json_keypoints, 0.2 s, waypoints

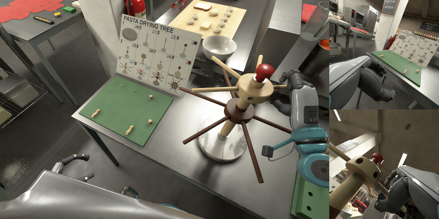R 500 -195 315, 90 29 -32, 32 6 95, 14, tips 17 26 106, 18 66 107, 6 44 67. L 202 324 61, 60 -62 -50, -71 -70 1, 54, tips 15 -12 124, 21 -81 125, 4 -81 125. Base. Camera 113 20 635, 56 16 -81, 27 -96 0
{"right": {"points": [392.0, -230.2, 353.6, 494.7, -196.5, 298.9, 505.5, -194.4, 331.1], "thumb": [17.2, 25.8, 106.1], "index": [17.6, 65.9, 107.4], "middle": [6.5, 43.7, 67.2]}, "left": {"points": [129.7, 398.4, 121.4, 175.9, 298.2, 61.6, 228.6, 350.1, 61.0], "thumb": [15.4, -12.2, 124.1], "index": [21.1, -81.0, 125.3], "middle": [4.2, -81.1, 124.9]}, "base": [0.0, 0.0, 0.000]}

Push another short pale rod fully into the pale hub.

{"right": {"points": [373.4, -238.0, 358.8, 476.1, -203.8, 304.4, 486.6, -201.4, 335.9], "thumb": [17.2, 25.8, 106.3], "index": [17.4, 67.0, 107.3], "middle": [6.5, 43.9, 73.7]}, "left": {"points": [129.5, 398.4, 121.3, 175.9, 298.2, 61.4, 228.7, 350.1, 61.3], "thumb": [15.8, -12.5, 124.1], "middle": [4.4, -81.5, 124.9]}, "base": [0.1, -0.2, 0.000]}
